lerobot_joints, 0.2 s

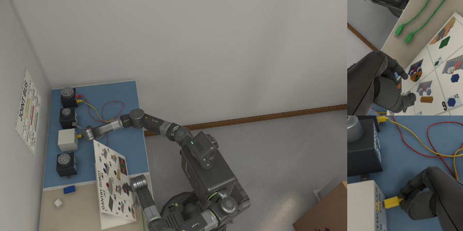R joints 71 59 -68 61 -141 87 -32, 536 -649 36, 51 -25 -83, -66 -72 -19, 0, tips 12 44 122, 23 55 127, 6 50 125, -10 42 56, -22 42 51. L joints 105 10 -92 102 -81 64 67, 400 -132 154, 57 -55 -61, 70 -6 71, 18, tips 15 -24 124, 16 -70 125, 7 -43 74, -10 -40 66, -22 -39 59. Torso joints 277. Base. Camera 489 536 1652, -28 -54 -79, -90 42 3
{"right_j1.pos": 70.6, "right_j2.pos": 58.9, "right_j3.pos": -67.9, "right_j4.pos": 60.7, "right_j5.pos": -140.7, "right_j6.pos": 87.2, "right_j7.pos": -31.5, "right_grip.pos": 0, "right_thumb_x.pos": 12.2, "right_thumb_y.pos": 43.8, "right_thumb_z.pos": 122.4, "right_index_x.pos": 23.5, "right_index_y.pos": 54.6, "right_index_z.pos": 126.6, "right_middle_x.pos": 5.9, "right_middle_y.pos": 49.9, "right_middle_z.pos": 124.8, "right_ring_x.pos": -10.5, "right_ring_y.pos": 42.5, "right_ring_z.pos": 56.1, "right_little_x.pos": -21.9, "right_little_y.pos": 41.5, "right_little_z.pos": 50.8, "left_j1.pos": 104.9, "left_j2.pos": 10.2, "left_j3.pos": -92.2, "left_j4.pos": 101.7, "left_j5.pos": -81.1, "left_j6.pos": 63.7, "left_j7.pos": 67.1, "left_grip.pos": 18, "left_thumb_x.pos": 15.2, "left_thumb_y.pos": -23.9, "left_thumb_z.pos": 124.3, "left_index_x.pos": 15.6, "left_index_y.pos": -70.0, "left_index_z.pos": 125.3, "left_middle_x.pos": 6.7, "left_middle_y.pos": -43.0, "left_middle_z.pos": 73.6, "left_ring_x.pos": -9.9, "left_ring_y.pos": -39.8, "left_ring_z.pos": 65.9, "left_little_x.pos": -21.5, "left_little_y.pos": -39.4, "left_little_z.pos": 59.2, "t1.pos": 277.0, "forward.pos": 0.0, "left.pos": 0.0, "turn_left.pos": 0.0}

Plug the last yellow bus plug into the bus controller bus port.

{"right_j1.pos": 71.9, "right_j2.pos": 55.7, "right_j3.pos": -67.9, "right_j4.pos": 57.0, "right_j5.pos": -141.4, "right_j6.pos": 87.7, "right_j7.pos": -30.9, "right_grip.pos": 0, "right_thumb_x.pos": 20.3, "right_thumb_y.pos": 75.5, "right_thumb_z.pos": 104.4, "right_index_x.pos": 18.5, "right_index_y.pos": 32.0, "right_index_z.pos": 115.9, "right_middle_x.pos": 3.8, "right_middle_y.pos": 33.1, "right_middle_z.pos": 114.4, "right_ring_x.pos": -10.7, "right_ring_y.pos": 42.7, "right_ring_z.pos": 55.8, "right_little_x.pos": -21.2, "right_little_y.pos": 40.7, "right_little_z.pos": 51.3, "left_j1.pos": 104.8, "left_j2.pos": 10.2, "left_j3.pos": -92.2, "left_j4.pos": 101.5, "left_j5.pos": -81.1, "left_j6.pos": 63.7, "left_j7.pos": 66.9, "left_grip.pos": 18, "left_thumb_x.pos": 15.0, "left_thumb_y.pos": -24.0, "left_thumb_z.pos": 124.3, "left_index_x.pos": 15.5, "left_index_y.pos": -69.8, "left_index_z.pos": 125.3, "left_middle_x.pos": 6.6, "left_middle_y.pos": -43.1, "left_middle_z.pos": 73.8, "left_ring_x.pos": -9.9, "left_ring_y.pos": -39.7, "left_ring_z.pos": 66.3, "left_little_x.pos": -20.9, "left_little_y.pos": -39.7, "left_little_z.pos": 58.4, "t1.pos": 277.0, "forward.pos": -0.1, "left.pos": 0.0, "turn_left.pos": 0.0}
